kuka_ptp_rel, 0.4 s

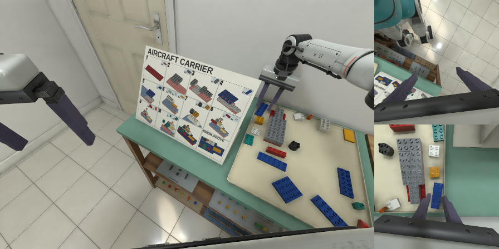R joints 88 35 -104 39 -79 80 -132, 612 -402 37, 0 0 -100, 70 72 0, 39. L joints 132 61 -108 124 -63 95 -119, 340 250 244, 0 0 -100, 0 100 0, 128. Torso joints 334. Base. Camera 146 -7 498, 64 -6 -77, -9 -100 0

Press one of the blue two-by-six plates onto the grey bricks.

R: PTP_REL {A1 -1.24, A2 -0.40, A3 0.08, A4 -0.77, A5 -0.01, A6 -1.05, A7 -0.35}
